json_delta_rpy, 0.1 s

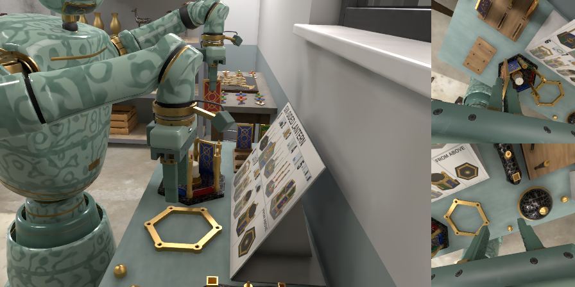R 539 -333 222, 1 0 -100, 3 -100 0, 52. L 483 170 286, 1 0 -100, 49 -87 0, 4. Base. Camera 709 -824 516, -19 91 -38, 98 22 3

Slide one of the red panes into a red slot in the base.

{"left": {"position": {"x": -15.7, "y": -14.8, "z": -0.8}, "rotation": {"roll": -0.1, "pitch": -0.1, "yaw": 1.9}, "grip": 0.00}}
